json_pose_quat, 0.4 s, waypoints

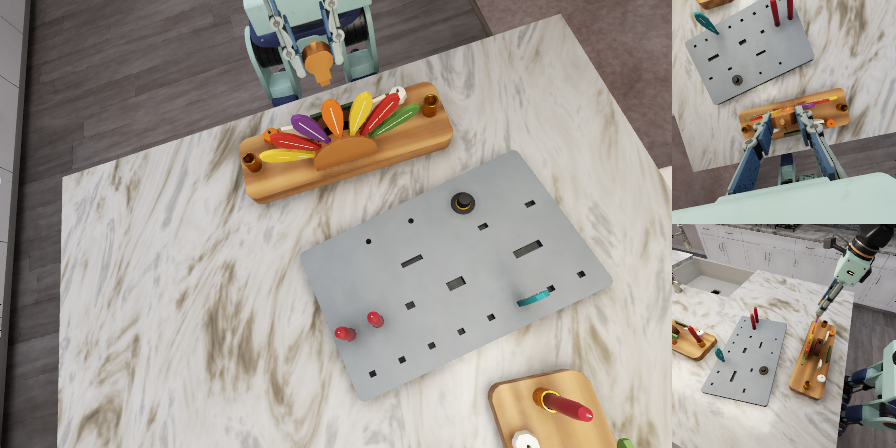R 434 43 322, 26 3 -97, 10 -100 0, 38. Camera 811 76 700, -33 -11 -94, 16 97 -17
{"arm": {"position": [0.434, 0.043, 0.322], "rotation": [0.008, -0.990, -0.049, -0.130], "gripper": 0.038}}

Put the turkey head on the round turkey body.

{"arm": {"position": [0.395, 0.036, 0.247], "rotation": [0.012, -0.989, -0.078, -0.129], "gripper": 0.032}}
